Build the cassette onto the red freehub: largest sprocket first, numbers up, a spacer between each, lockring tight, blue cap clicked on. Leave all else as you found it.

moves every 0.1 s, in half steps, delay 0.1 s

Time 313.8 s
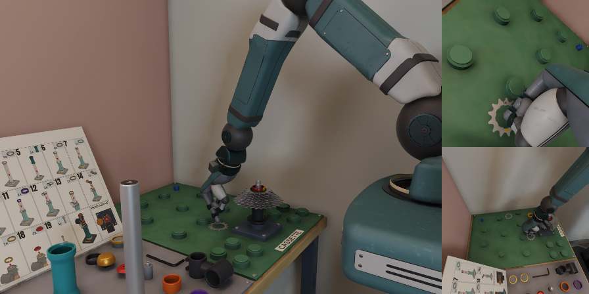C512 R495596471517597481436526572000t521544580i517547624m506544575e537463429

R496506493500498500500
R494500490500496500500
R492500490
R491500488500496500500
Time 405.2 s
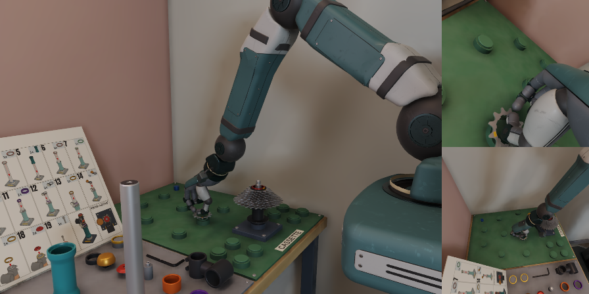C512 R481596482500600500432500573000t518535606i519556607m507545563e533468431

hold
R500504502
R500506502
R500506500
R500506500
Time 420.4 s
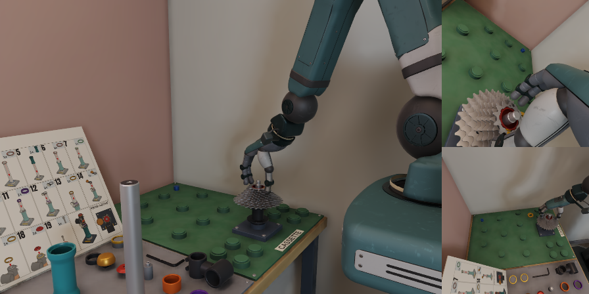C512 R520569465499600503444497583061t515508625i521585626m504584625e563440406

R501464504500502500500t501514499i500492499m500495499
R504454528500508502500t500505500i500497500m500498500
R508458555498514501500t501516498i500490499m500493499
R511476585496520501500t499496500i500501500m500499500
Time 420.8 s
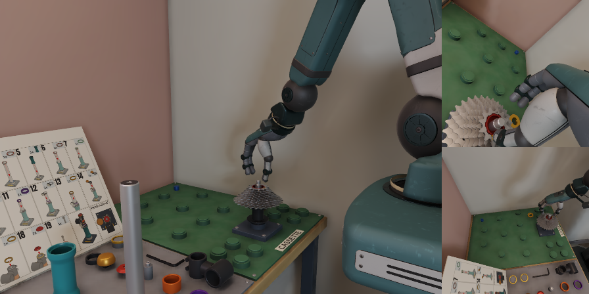C512 R520561470498600502448497585046t516518624i521579625m504580625e567438402

R515492604497522503500
R518506611497524505500m500502501
R519520605497524505500
R515554577497520505500
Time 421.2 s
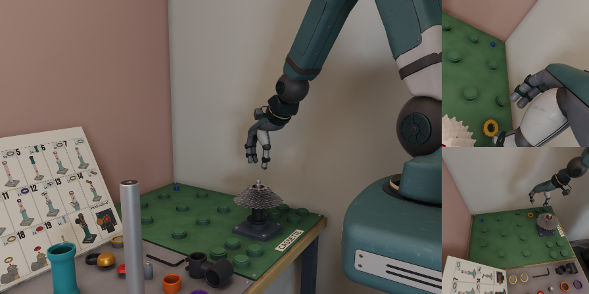C512 R523563494494600499465499594052t515514624i521580625m504580625e564443415

R512586548497514505500
R506602526497512505500
R505602513499510506500
R505582505499506504500
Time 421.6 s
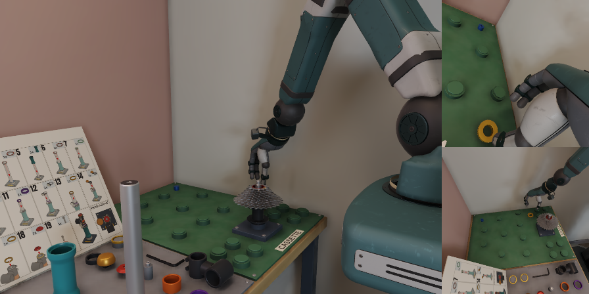C512 R524581499491600497473501596052t515513624i521580625m504580626e558454431

R503554503500504502500
R501526502
hold
hold
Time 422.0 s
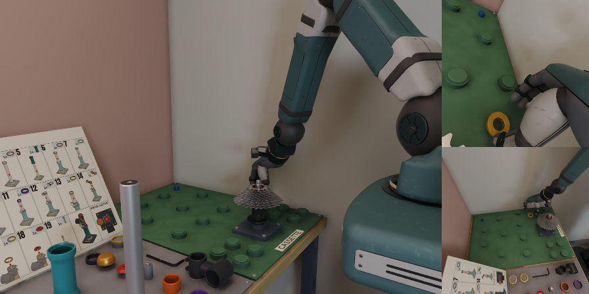C512 R524588500490599497474501597052t515513624i521580625m504580626e556458436

hold
R500516500
R500532500
R500536502
R500528500
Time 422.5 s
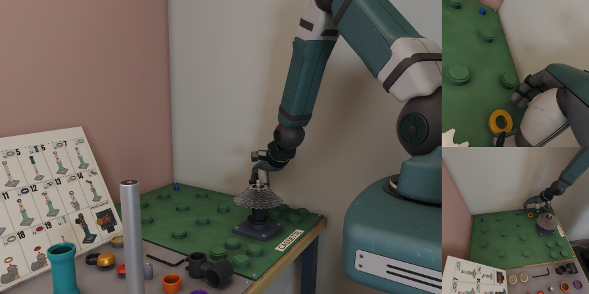C512 R524593500490599497474501597052t515513624i521580625m504580626e555462440

R500522500
R500518500
hold
R500504500
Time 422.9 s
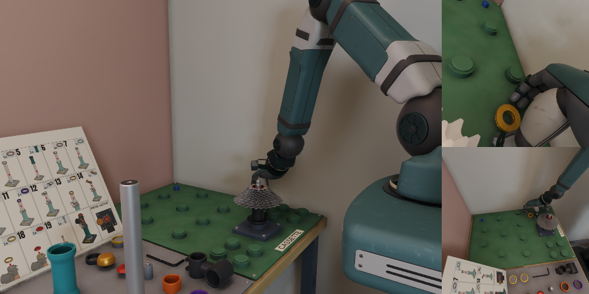C512 R524597500490599497474500597052t515513624i521580625m504580625e554464442

Rt500506500i500495500m500495500
hold
Rt500506500m500495500
Rt500504500i500496500m500495500
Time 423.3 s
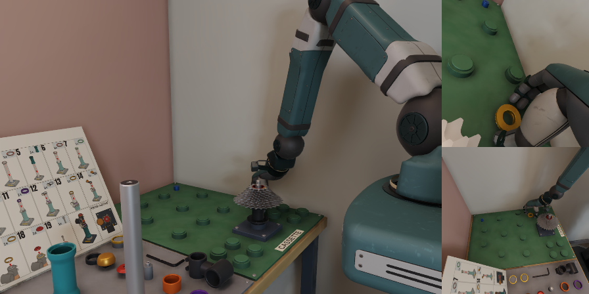C512 R524597500490599497474500597044t515518624i521576625m504577625e554465442

Rt500504500i500496500m500495500
R499502498t500504500i500496500m500495500
Rt500504500i500496500m500496500
Rt500499500i500501500m500496500
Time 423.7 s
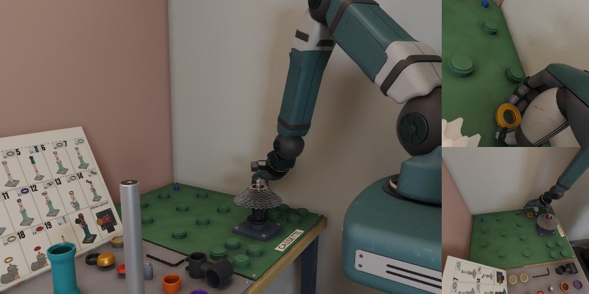C512 R524597500490599497474500597036t515521625i521572625m504572625e554465442

Rt500503499i500499500m499500500
Rt501507499i500497500m500499500
hold
Rt500507499i500496499
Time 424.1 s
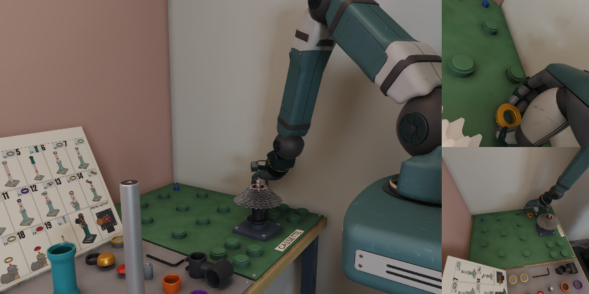C512 R524597500490599497474500597035t515522624i521572626m504571625e554464442

Ri500495499m500498500
hold
hold
R500490498
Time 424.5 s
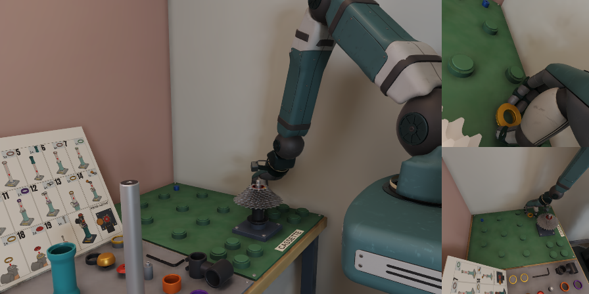C512 R524597500490599497474500597035t515522624i521572625m504571625e554464442

R501476496
R501462496
R501454496
R501450494
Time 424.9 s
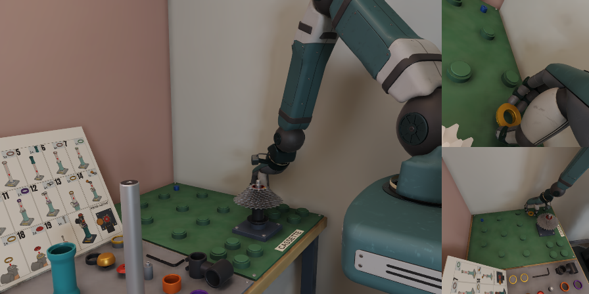C512 R525590499490599497474500597035t515522624i521572625m504571625e556459437

R500448490
R497438487
R496430483500498500500
R496426481
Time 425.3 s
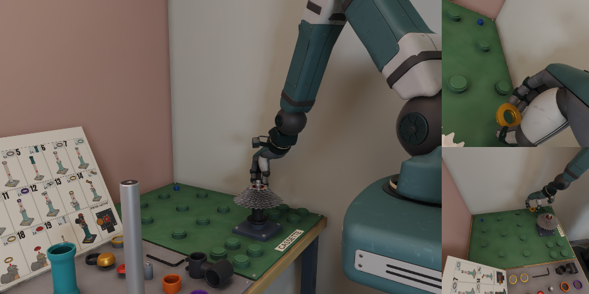C512 R524577497490599497474500596035t515522624i521572625m504571625e560451428

R497426479498498500500
R495426478498496500500
R494430472
R493446459500494500500
